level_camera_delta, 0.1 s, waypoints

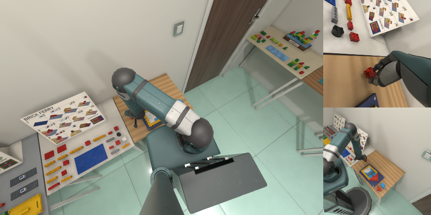R -248 936 355, 5 98 17, -93 -2 36, 17, tips 16 28 126, 22 61 127, 3 59 126. Base. Camera 994, 0 91 42, 100 0 0

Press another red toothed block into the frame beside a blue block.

R580490520500517499485t500510498i500497499m501494497 B500500500
